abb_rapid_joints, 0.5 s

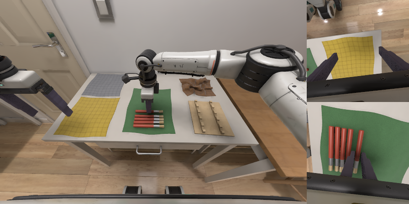R joints 94 5 -100 75 -84 82 -19, 483 24 836, 0 1 -100, 100 -2 0, 20. L joints -17 116 17 112 113 -80 28, 380 394 942, 0 0 -100, 0 100 0, 128. Torso joints 292. Base. Head 0 48. Camera 149 0 1259, 67 0 -74, 0 -100 0
T_ROB_R: MoveAbsJ [94.0,5.2,-99.8,75.5,-83.6,81.5,-19.3], vmax, fine, tool0;
T_ROB_R: g_MoveTo 19.9;
T_ROB_L: MoveAbsJ [-16.7,116.2,17.1,112.3,112.9,-79.7,27.9], vmax, fine, tool0;
T_ROB_L: g_MoveTo 128.0;
Set_torso [292.1];
Set_base [0.0,0.0,0.0];
Set_head [0.1,48.1];

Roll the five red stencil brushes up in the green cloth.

T_ROB_R: MoveAbsJ [95.0,5.1,-99.2,75.7,-83.0,82.8,-19.6], vmax, fine, tool0;
T_ROB_R: g_MoveTo 31.9;
